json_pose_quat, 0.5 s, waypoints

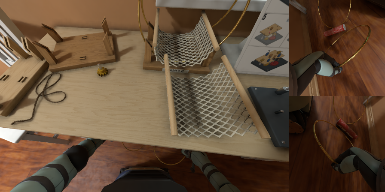R 310 -325 150, -25 -36 -90, 66 62 -43, 0, tips 11 41 102, 18 42 105, 4 40 105. L 496 200 193, 5 45 -89, -28 86 42, 0, tips 10 -41 103, 18 -42 105, 3 -43 105. Base. Head 0 32. Camera 324 0 1064, 49 0 -87, 0 -100 0
{"right": {"position": [0.310, -0.325, 0.150], "rotation": [0.047, -0.379, -0.898, 0.220], "gripper": 0.000, "thumb": [0.011, 0.041, 0.102], "index": [0.018, 0.042, 0.105], "middle": [0.004, 0.040, 0.105]}, "left": {"position": [0.496, 0.200, 0.193], "rotation": [0.055, -0.134, 0.964, 0.225], "gripper": 0.000, "thumb": [0.010, -0.041, 0.103], "index": [0.018, -0.042, 0.105], "middle": [0.003, -0.043, 0.105]}, "base": [0.000, 0.000, 0.000], "head": [0.000, 0.559]}

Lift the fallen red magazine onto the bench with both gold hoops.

{"right": {"position": [0.317, -0.314, 0.150], "thumb": [0.015, 0.060, 0.092], "index": [0.016, 0.026, 0.096], "middle": [0.004, 0.032, 0.100]}, "left": {"thumb": [0.014, -0.052, 0.098], "index": [0.017, -0.032, 0.101], "middle": [0.004, -0.037, 0.103]}, "head": [0.002, 0.561]}
